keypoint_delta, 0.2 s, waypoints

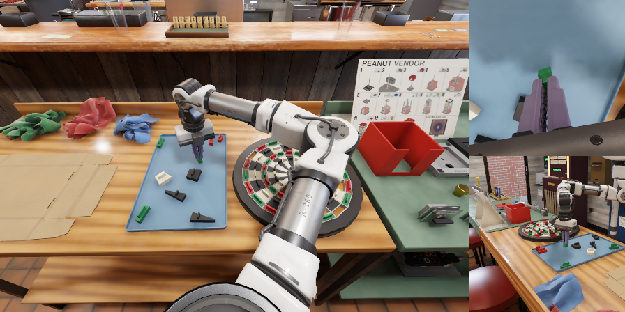R -121 479 501, 0 100 0, 92 0 40, 4. Base. Camera 526, 0 69 72, 100 0 0

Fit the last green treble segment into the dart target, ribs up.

R520473496504501503496501498 B500500500
